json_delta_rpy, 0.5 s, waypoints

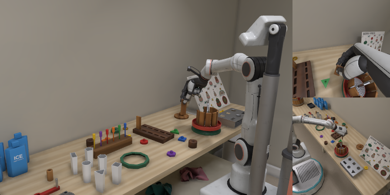R 632 -185 196, 22 29 -93, 81 -59 1, 3, tips 22 52 176, 34 76 178, 10 77 178, -14 61 79, -31 60 73. Base. Camera -536 1112 734, 73 -62 -29, -64 -77 2

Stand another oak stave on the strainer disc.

{"arm": {"position": {"x": -22.4, "y": -109.4, "z": -5.9}, "rotation": {"roll": -0.9, "pitch": -0.6, "yaw": 21.4}, "grip": 0.00, "thumb": {"thumb_x": 1.8, "thumb_y": 20.3, "thumb_z": -7.0}, "index": {"index_x": -3.3, "index_y": -10.5, "index_z": -4.0}, "middle": {"middle_x": -1.3, "middle_y": -10.7, "middle_z": -5.1}, "ring": {"ring_x": -0.2, "ring_y": 0.4, "ring_z": -0.3}, "little": {"little_x": 0.5, "little_y": 0.0, "little_z": 0.0}}}
